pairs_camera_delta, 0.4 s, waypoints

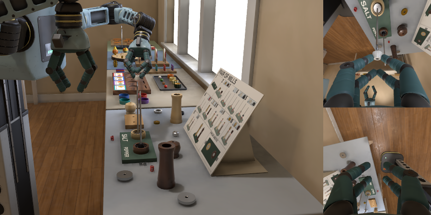R -211 -56 819, -1 95 31, -100 -2 5, 27, tips 18 -22 132, 19 21 131, -19 21 131, -19 -21 131. L -91 -128 1255, -10 92 -37, 99 5 -14, 12, tips 19 14 131, 19 -14 131, -19 -7 128, -19 6 128. Base. Camera 542, 1 -95 -31

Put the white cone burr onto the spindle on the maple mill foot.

R: position x=+0 y=+0 z=+0 thumb thumb_x=+0 thumb_y=-1 thumb_z=+0 index index_x=+0 index_y=+0 index_z=+1 middle middle_x=+0 middle_y=+0 middle_z=+0 ring ring_x=+0 ring_y=+0 ring_z=-1 | L: position x=-1 y=+7 z=+2 grip=-12 thumb thumb_x=+0 thumb_y=-10 thumb_z=-3 index index_x=+0 index_y=+14 index_z=-6 middle middle_x=+0 middle_y=+7 middle_z=-3 ring ring_x=+0 ring_y=-7 ring_z=-3 | base forward=+0 left=+0 turn_left=+0.0
